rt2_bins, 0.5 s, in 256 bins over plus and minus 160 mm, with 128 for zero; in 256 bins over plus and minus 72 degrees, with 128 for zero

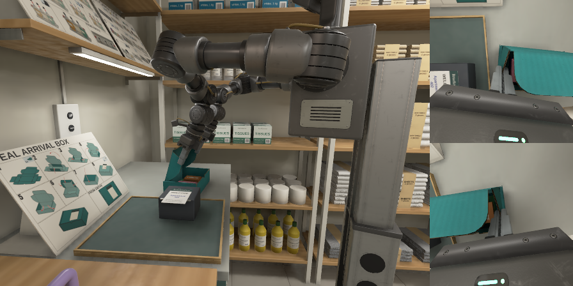R 581 -135 155, 42 9 -90, 27 -96 3, 2. L 547 67 156, 42 6 -90, 7 -100 -3, 2. Base. Camera 68 820 396, 40 -90 -18, -91 -40 1

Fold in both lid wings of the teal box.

0 108 130 103 140 98 115 255 111 121 103 126 95 138 254 128 128 128
